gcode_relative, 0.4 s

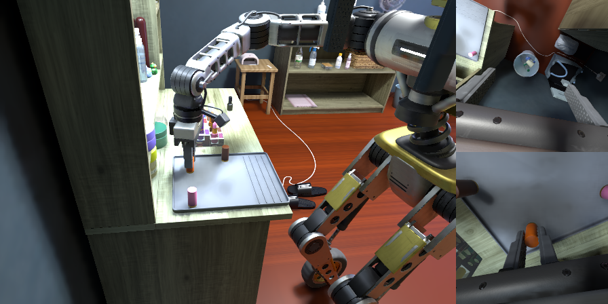R 546 -168 40, 0 0 -100, 43 90 0, 19. L 460 241 407, 0 0 -100, 0 100 0, 110. Base. Camera 680 458 469, -30 -79 -53, -94 33 5

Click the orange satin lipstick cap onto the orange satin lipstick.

T1 G91 G1 X-22.9 Y-39.3 Z57.2 A0.1 B0.2 C2.9 S9.4
